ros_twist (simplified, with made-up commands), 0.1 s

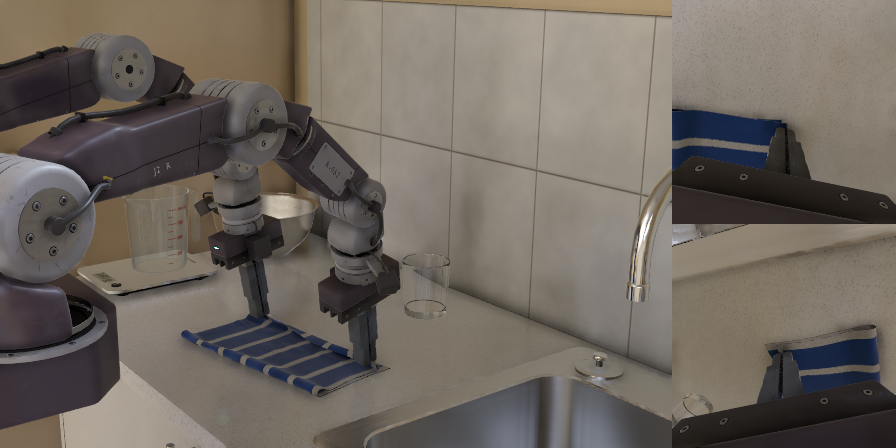R 603 12 26, 23 19 -96, -97 -8 -24, 2. L 581 271 23, 17 1 -98, 98 8 17, 2. Camera -185 -1023 575, 56 79 -26, 81 -58 0

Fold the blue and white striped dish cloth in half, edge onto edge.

right_twist: {linear: {x: -0.066, y: -0.017, z: 0.135}, angular: {x: -0.01, y: 0.09, z: 0.14}}
right_gripper: {position: 0.000}
left_twist: {linear: {x: -0.095, y: -0.022, z: 0.160}, angular: {x: 0.00, y: 0.00, z: 0.27}}
left_gripper: {position: 0.000}
